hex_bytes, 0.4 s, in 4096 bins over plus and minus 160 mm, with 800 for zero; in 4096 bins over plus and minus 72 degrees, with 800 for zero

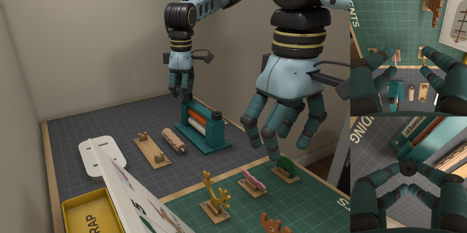R 12 302 728, 0 100 0, -27 0 -96, 21, tips 18 -19 131, 19 18 131, -19 7 127, -19 -7 127. L 152 220 333, 0 100 0, -89 0 -46, 39, tips 18 28 131, 19 -27 131, -19 -28 131, -19 28 131. Base. Camera 411, -1 46 89, 100 3 0

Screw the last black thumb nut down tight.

8557477F7800800D9BF308008008008007EF7F48007F97FF80080B800800800800800800800A5E800800800800800800800800800800800800800800800
